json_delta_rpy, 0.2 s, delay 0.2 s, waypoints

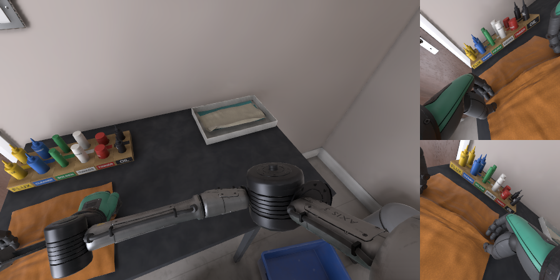R 339 218 16, 4 5 -100, 98 21 5, 16, tips 14 34 124, 21 66 125, 4 63 127, -10 42 60, -22 40 55. L 291 415 16, 7 -4 -100, -97 -22 -6, 15, tips 15 -34 124, 21 -66 126, 4 -63 126, -10 -40 66, -21 -39 60. Base. Head -9 41. Camera 130 -13 512, 67 -11 -74, -15 -99 2

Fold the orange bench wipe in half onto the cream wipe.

{"right": {"position": {"x": -2.1, "y": -0.7, "z": -3.7}, "rotation": {"roll": -0.1, "pitch": -0.2, "yaw": 0.2}, "grip": 0.14, "thumb": {"thumb_x": 0.1, "thumb_y": 0.1, "thumb_z": -0.4}, "index": {"index_x": 0.0, "index_y": -0.1, "index_z": 0.0}, "middle": {"middle_x": 0.3, "middle_y": -3.8, "middle_z": -1.4}, "ring": {"ring_x": -0.1, "ring_y": 0.2, "ring_z": -0.1}, "little": {"little_x": 0.4, "little_y": 0.0, "little_z": -0.1}}, "left": {"position": {"x": -2.6, "y": 0.3, "z": -3.6}, "rotation": {"roll": -0.1, "pitch": 0.2, "yaw": 0.2}, "grip": 0.14, "thumb": {"thumb_x": 0.1, "thumb_y": 0.2, "thumb_z": 0.0}, "index": {"index_x": 0.0, "index_y": 0.1, "index_z": 0.0}, "middle": {"middle_x": 0.1, "middle_y": 4.2, "middle_z": -1.0}, "ring": {"ring_x": -0.1, "ring_y": 0.0, "ring_z": 0.1}, "little": {"little_x": 0.2, "little_y": 0.0, "little_z": 0.1}}, "head": {"pan": -0.2, "tilt": 0.0}}
